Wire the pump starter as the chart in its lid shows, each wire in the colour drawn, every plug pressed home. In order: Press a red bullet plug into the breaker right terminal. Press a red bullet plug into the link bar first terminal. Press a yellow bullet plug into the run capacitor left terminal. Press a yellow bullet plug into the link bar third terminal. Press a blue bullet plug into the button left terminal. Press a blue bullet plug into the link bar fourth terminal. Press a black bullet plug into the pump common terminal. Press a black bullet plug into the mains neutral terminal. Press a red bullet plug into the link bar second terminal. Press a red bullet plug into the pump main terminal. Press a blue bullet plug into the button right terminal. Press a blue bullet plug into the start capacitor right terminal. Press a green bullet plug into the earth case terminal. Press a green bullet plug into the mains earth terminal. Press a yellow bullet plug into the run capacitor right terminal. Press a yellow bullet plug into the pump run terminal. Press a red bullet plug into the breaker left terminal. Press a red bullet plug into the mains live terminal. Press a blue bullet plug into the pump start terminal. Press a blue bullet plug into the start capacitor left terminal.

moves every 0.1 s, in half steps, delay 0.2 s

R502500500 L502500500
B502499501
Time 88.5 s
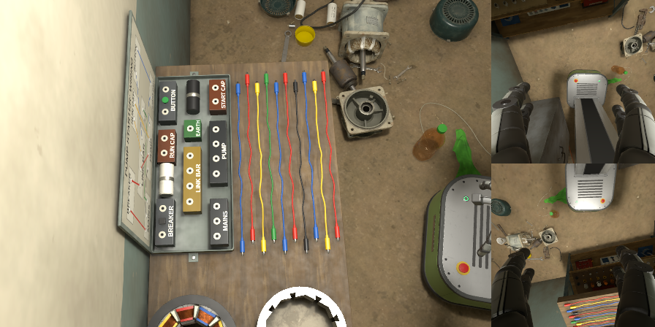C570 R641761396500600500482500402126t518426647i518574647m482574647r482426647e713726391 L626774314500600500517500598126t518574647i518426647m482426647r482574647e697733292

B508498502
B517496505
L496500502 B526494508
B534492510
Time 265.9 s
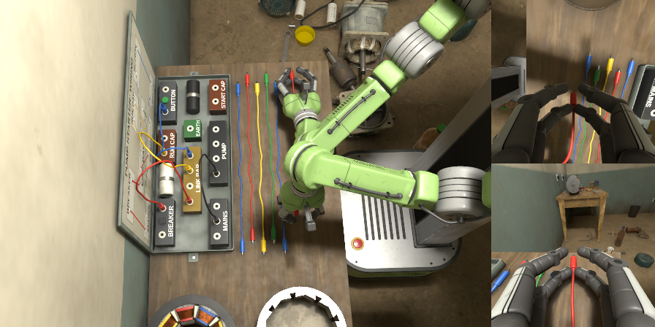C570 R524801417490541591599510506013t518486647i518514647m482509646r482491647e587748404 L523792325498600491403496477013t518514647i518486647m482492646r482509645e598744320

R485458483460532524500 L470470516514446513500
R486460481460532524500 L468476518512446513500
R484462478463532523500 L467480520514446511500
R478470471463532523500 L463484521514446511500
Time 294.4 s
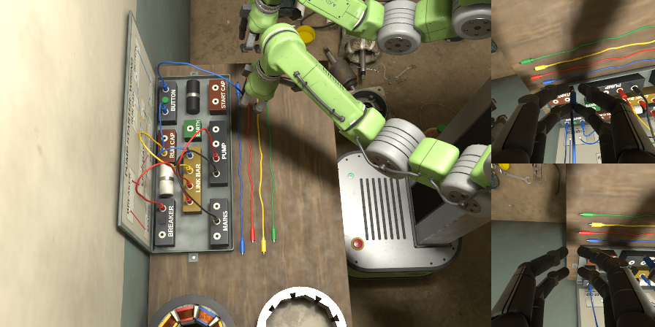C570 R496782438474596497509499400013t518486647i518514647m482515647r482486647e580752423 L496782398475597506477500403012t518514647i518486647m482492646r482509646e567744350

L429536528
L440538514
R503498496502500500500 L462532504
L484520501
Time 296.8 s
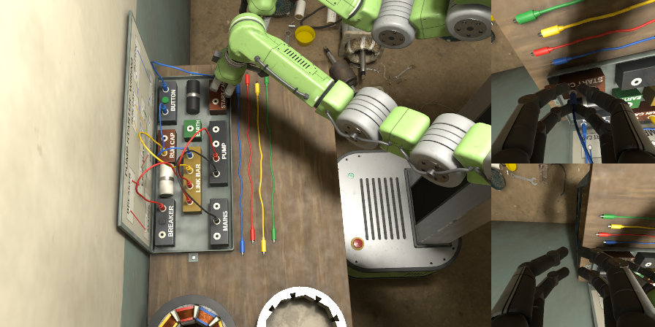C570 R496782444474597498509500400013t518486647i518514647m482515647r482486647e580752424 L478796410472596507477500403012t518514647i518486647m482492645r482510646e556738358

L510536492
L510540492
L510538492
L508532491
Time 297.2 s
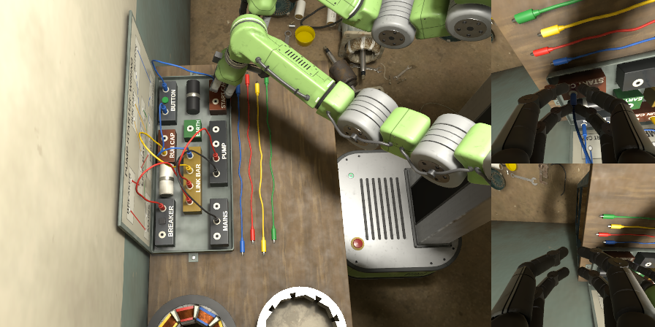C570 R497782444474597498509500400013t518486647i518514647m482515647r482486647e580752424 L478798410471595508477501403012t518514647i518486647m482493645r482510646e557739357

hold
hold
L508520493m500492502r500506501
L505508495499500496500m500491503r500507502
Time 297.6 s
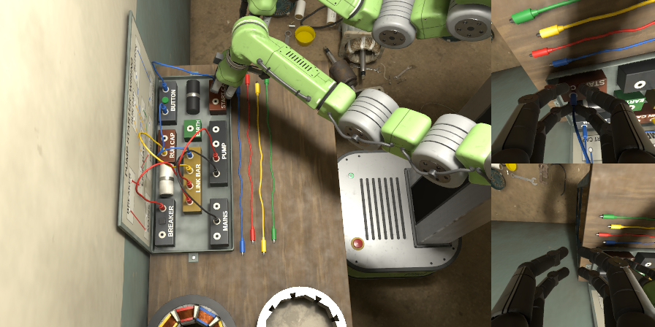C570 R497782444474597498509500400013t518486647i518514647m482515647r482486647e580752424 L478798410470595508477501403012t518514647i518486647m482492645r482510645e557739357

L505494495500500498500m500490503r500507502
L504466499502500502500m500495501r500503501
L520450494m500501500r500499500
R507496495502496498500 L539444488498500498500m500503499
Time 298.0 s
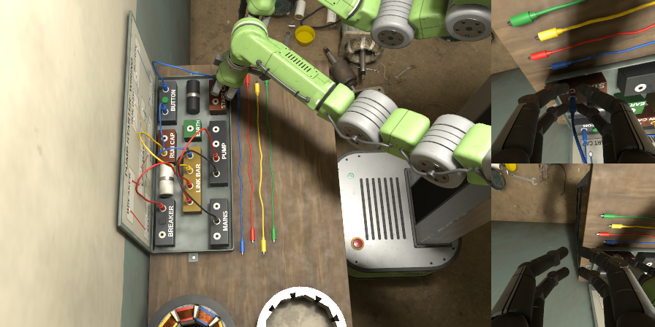C570 R496782444474597498509500400013t518486647i518514647m482515647r482486647e580752424 L478797410471595508477501403012t518514647i518486647m482483647r482516647e558740357

R509500488510482492500 L564440479497502495500
R510506480520468482500 L578444467495504493500
R512508474525462477500 L575460442494514491500
R512508472527460477500 L560478419490526488500
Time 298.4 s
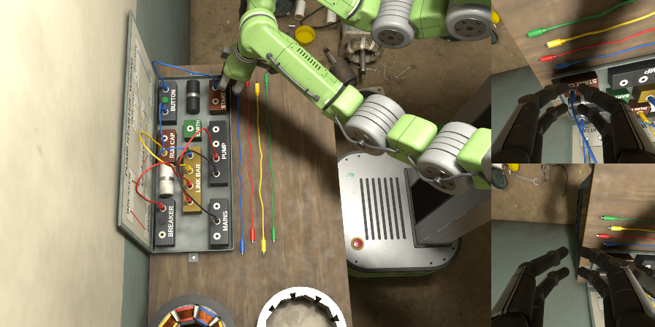C570 R497782443480598502521506403013t518486647i518514647m482515647r482486647e579750423 L490785406473596507475500403012t518514647i518486647m482485647r482515647e565743353

R512508472527458477500 L543496395486540487500
R512508472527458477500 L532508378484548487500
R512506472525460477500 L525514372482552486500
R512506472525460477500 L523514372482554486500
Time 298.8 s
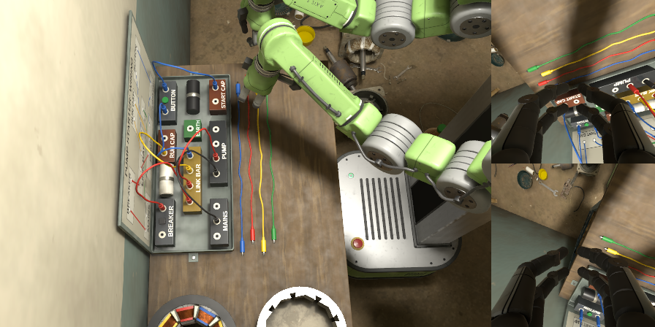C570 R500784438493599516548517414013t518486647i518514647m482515647r482486647e577746420 L499782389481598506455496411012t518514647i518486647m482485647r482515647e572747341

R512508472525458477500 L520514374482554486500
R512510472525458477500 L520516374482554488500
R510510471527460477500 L521516372482554488500
R510512470527460479500 L520516374482554486500
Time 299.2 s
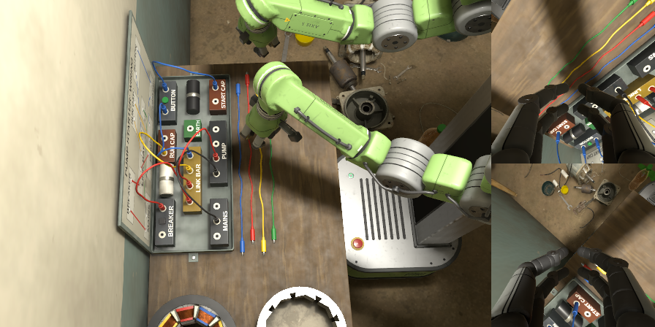C570 R502786433502594533574521436013t518486647i518514647m482515647r482486647e576743415 L504785363491600500425493435012t518514647i518486647m482485647r482515647e578746331

R510520470525460479500 L520516375482554486500
R511532468525460477500 L520516377482554488500
R511540468525458477500 L520516377482554488500
R513548468525458477500 L520516386484550488500
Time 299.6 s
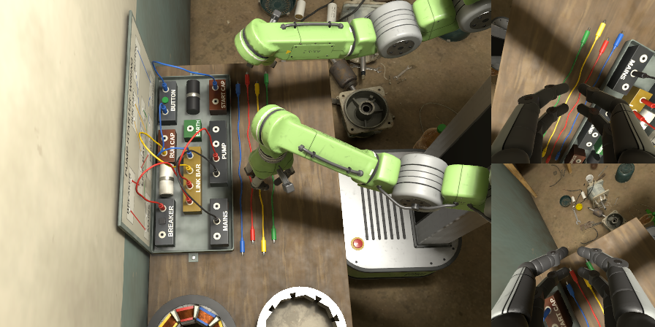C570 R504789427505586551592516464013t518486647i518514647m482515647r482486647e576742411 L508789337497600491405495469012t518514647i518486647m482485647r482515647e583744323

R513550468525460479500 L513510427489532492500
R510548470525462481500e502510480 L506504473
R508530483515476487500
R503512495 L502500500
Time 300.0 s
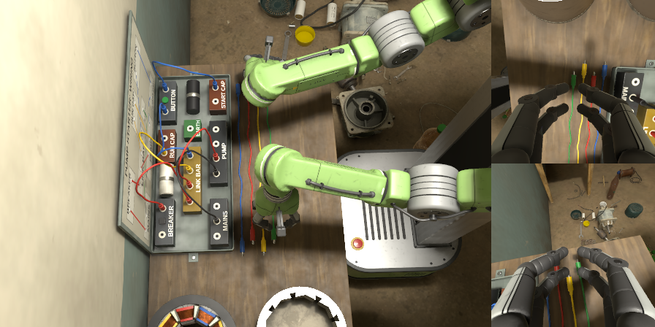C570 R506800420499572569600502499013t518486647i518514647m482515647r482486647e577745406 L511791318501599483400500497012t518514647i518486647m482485647r482515647e586743320

R502500500
hold
hold
hold
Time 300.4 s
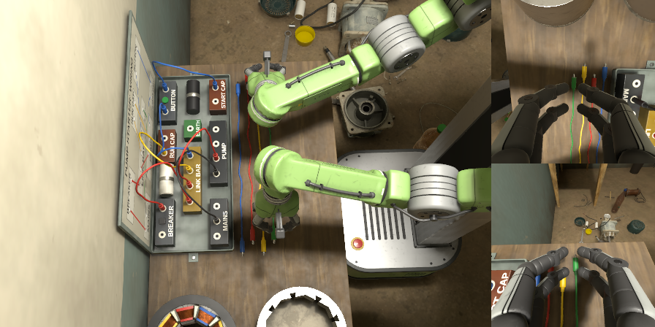C570 R506802420498570571600500503013t518486647i518514647m482515647r482486647e577745406 L511791318501599483400500497012t518514647i518486647m482485647r482515647e586742320

R504516501500504500500
R508532502500508502500
R506536501500508502500
R504528499504502501500
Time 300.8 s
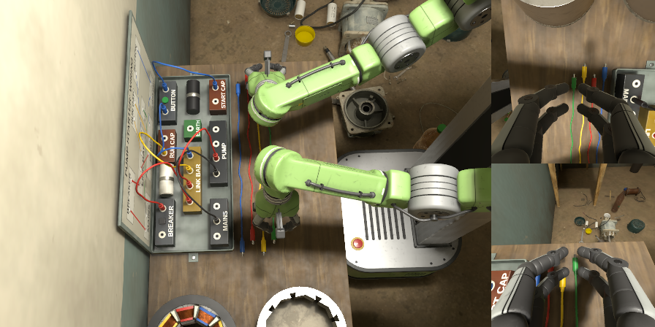C570 R507805420500571571600500500013t518486647i518514647m482515647r482486647e576746405 L511791318501599483400500497012t518514647i518486647m482485647r482515647e586742320

R515516497512490501500 L502498500
R526506495520480502500
R529500496526476503500
R528500496530478502500
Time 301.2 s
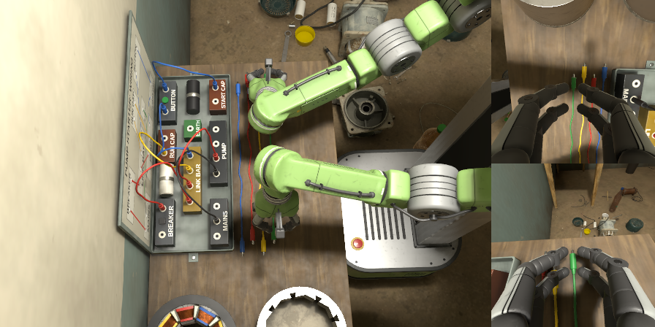C570 R509809419498566575600500503013t518486647i518514647m482515647r482486647e579749405 L511791318501599483400500497012t518514647i518486647m482485647r482515647e586742320

R520502494534484503500
R512506492538490506500e498506489 Le500490500
R504508493540496506500e471508465
R500510492536498503500e458502458
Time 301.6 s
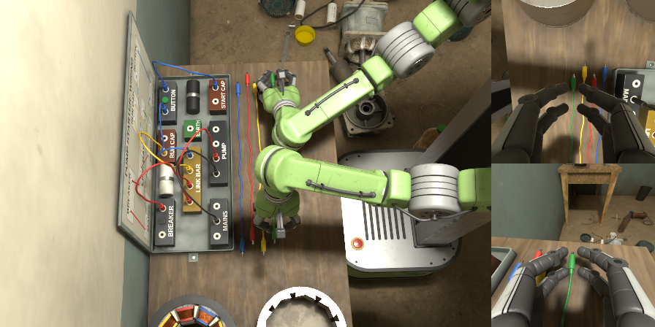C570 R513809419485548587599500517013t518486647i518514647m482514647r482486647e582751403 L511791318500599483400500497012t518514647i518486647m482485647r482515647e586742320

R499506496522500501500
R502504500508500500500r500499500
Rm500498499r500498500
hold
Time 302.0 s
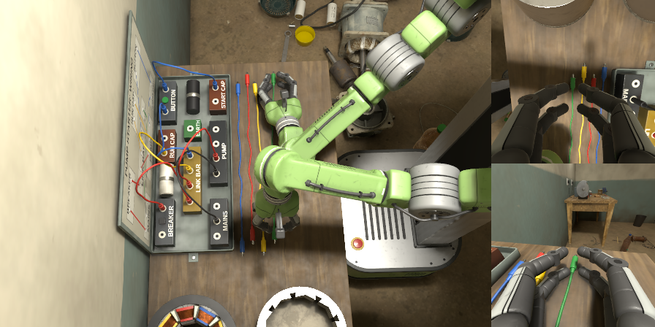C570 R513809417482527595598499519013t518486647i518514647m482515647r482487646e576751397 L511791317500599483400500497012t518514647i518486647m482485647r482515647e586742320

R502502502m500491499r500512497
Rm500480493r500517494
Rm500483494r500515495
Rm498487495r499509497
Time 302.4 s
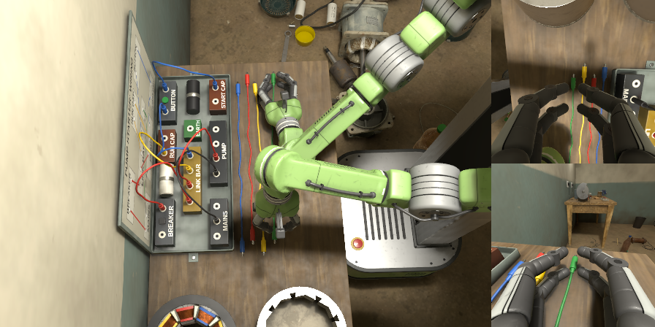C570 R513809417482527595598499519013t518486647i518514647m482511646r482491645e576751397 L511791318501599483400500497012t518514647i518486647m482485647r482515647e586742320

Rm498488495r498509497
Rm497488495r498509497
Rm497489495r498509497
Rm497489495r498509497
Rm496489495r498508497
Rm496489495r497508497
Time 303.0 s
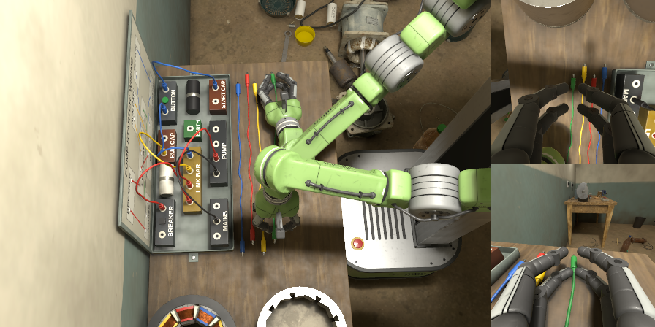C570 R513809417482527595598499519013t518486647i518514647m482510646r482492646e576751397 L511791318501599483400500497012t518514647i518486647m482485647r482515647e586742320

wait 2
R502486502
R502470502496502501500
R500466502478504499500
R500472502458506495500
R498474502448506495500
